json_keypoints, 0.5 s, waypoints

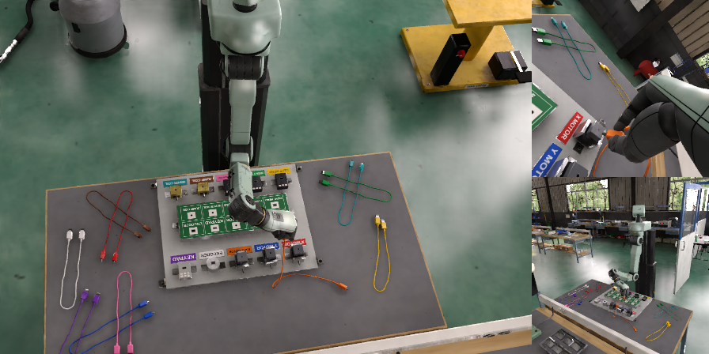R 474 113 979, 20 14 -97, -6 99 13, 0, tips 20 43 148, 21 70 150, 8 54 75, -14 52 68. Base. Camera 1189 -189 2754, -47 13 -87, 13 99 8
{"arm": {"points": [449.6, 96.7, 1095.3, 474.5, 103.4, 977.6, 473.3, 123.4, 980.3], "thumb": [20.0, 42.7, 148.5], "index": [21.4, 70.2, 150.1], "middle": [8.2, 53.9, 75.4], "ring": [-13.8, 51.9, 67.6]}, "base": [0.0, 0.0, 0.000]}

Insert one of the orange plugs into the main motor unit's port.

{"arm": {"points": [417.4, -28.5, 1046.2, 489.9, -15.3, 951.0, 484.9, 4.5, 952.1], "thumb": [21.8, 56.6, 144.5], "index": [24.0, 55.6, 144.9], "middle": [8.1, 53.8, 75.7], "ring": [-13.8, 51.2, 67.7]}}
